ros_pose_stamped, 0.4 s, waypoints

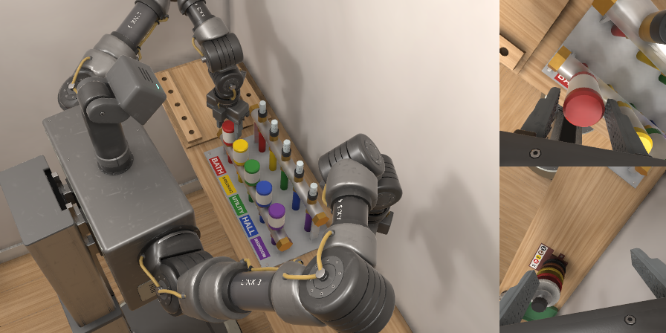R 405 -335 387, 0 0 -100, 76 65 0, 110. L 405 220 157, 0 0 -100, 37 -93 0, 53. Base. Camera -54 -722 1422, 28 51 -81, 87 -50 -1
right_pose: {position: {x: 0.4050, y: -0.3351, z: 0.3873}, orientation: {x: -0.420, y: -0.907, z: 0.001, w: 0.000}}
right_gripper: {position: 0.1100}
left_pose: {position: {x: 0.4052, y: 0.2200, z: 0.1573}, orientation: {x: 0.982, y: 0.190, z: 0.002, w: 0.000}}
left_gripper: {position: 0.0533}
base: {forward: 0.0000, left: 0.0000, turn_left: 0.000}

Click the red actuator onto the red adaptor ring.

right_pose: {position: {x: 0.4052, y: -0.3349, z: 0.3867}, orientation: {x: -0.420, y: -0.907, z: 0.001, w: 0.001}}
left_pose: {position: {x: 0.4047, y: 0.2197, z: 0.1889}, orientation: {x: 0.982, y: 0.187, z: 0.000, w: 0.005}}
